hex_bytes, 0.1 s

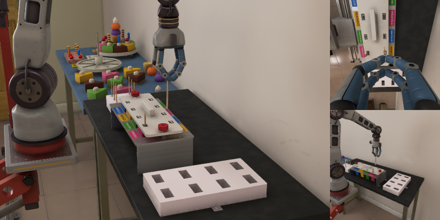R 8 428 1458, 0 100 1, 95 0 30, 0, tips 18 -4 145, 18 7 146, -18 5 145, -18 -5 145. Camera 698, 0 35 94, 100 1 0

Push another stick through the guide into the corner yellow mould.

7C97FD857800800800FFF800800800800800800800800800800800800
